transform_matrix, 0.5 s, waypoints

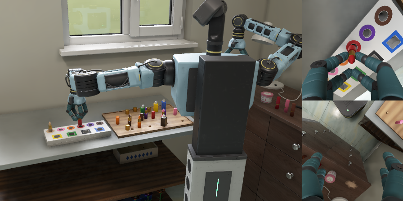R 422 -239 1121, 0 0 -100, 57 82 0, 112, tips 19 -66 131, 19 66 131, -19 66 131, -19 -66 131. L 315 584 869, 0 0 -100, -51 -86 0, 8, tips 19 11 130, 19 -13 131, -19 -6 128, -19 4 128. Base. Camera -1201 407 1552, 92 -12 -36, -11 -99 3
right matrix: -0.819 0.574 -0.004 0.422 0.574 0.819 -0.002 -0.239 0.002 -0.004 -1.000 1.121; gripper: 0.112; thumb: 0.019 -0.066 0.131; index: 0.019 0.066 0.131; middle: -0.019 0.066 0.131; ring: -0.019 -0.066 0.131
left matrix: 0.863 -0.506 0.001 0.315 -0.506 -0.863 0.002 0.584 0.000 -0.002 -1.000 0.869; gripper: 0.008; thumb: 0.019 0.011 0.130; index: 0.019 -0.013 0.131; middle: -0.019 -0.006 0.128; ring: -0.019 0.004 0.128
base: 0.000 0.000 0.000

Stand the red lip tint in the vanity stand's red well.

right matrix: -0.821 0.571 -0.003 0.422 0.571 0.821 -0.002 -0.239 0.002 -0.003 -1.000 1.121
left matrix: 0.863 -0.506 0.001 0.313 -0.506 -0.863 0.002 0.581 0.000 -0.002 -1.000 0.857; gripper: 0.000; thumb: 0.019 -0.007 0.122; index: 0.019 0.015 0.115; middle: -0.019 0.013 0.117; ring: -0.019 -0.015 0.116
base: 0.001 -0.001 0.000
